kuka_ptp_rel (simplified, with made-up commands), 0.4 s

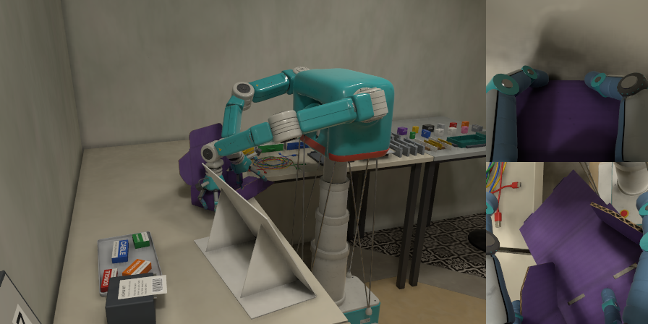R joints 89 8 -105 61 119 -95 25, 365 -72 879, -48 -41 -78, 61 48 -63, 126, tips 0 -82 118, 82 0 117, 0 68 125, -83 0 116. L joints 83 18 -99 52 100 -65 -139, 550 90 842, 1 0 -100, 99 -12 1, 51, tips 0 32 123, 33 0 123, 0 -32 123, -29 0 122. Torso joints 490. Base. Camera 888 1508 1538, -28 -90 -34, -95 31 -1

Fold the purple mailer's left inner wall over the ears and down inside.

R: PTP_REL {A1 0.04, A2 0.16, A3 0.01, A4 0.32, A5 0.00, A6 0.11, A7 0.14}
R: SET_middle({middle_x 0.0, middle_y -0.3, middle_z 1.9})
L: PTP_REL {A1 -0.15, A2 0.05, A3 0.29, A4 -0.81, A5 0.09, A6 -0.22, A7 -1.30}
L: GRIP(0.0)
L: SET_thumb({thumb_x 0.0, thumb_y -14.3, thumb_z -7.4})
L: SET_index({index_x -15.7, index_y 0.0, index_z -11.6})
L: SET_middle({middle_x -1.0, middle_y 14.3, middle_z -7.0})
L: SET_ring({ring_x 15.0, ring_y 0.0, ring_z -8.9})
